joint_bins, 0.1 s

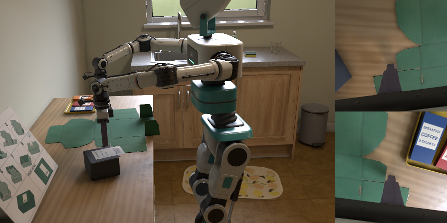R joints 94 28 -108 65 101 -77 35, 584 -215 28, 0 0 -100, 0 -100 0, 0. L joints 94 27 -108 64 101 -77 35, 585 211 27, -1 0 -100, 0 -100 0, 0. Torso joints 392. Base. Camera 562 1748 727, -15 -93 -35, -98 17 -2

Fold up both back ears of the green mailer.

126 126 128 125 128 129 128 1 127 126 128 126 128 129 128 0 128 128 128 128
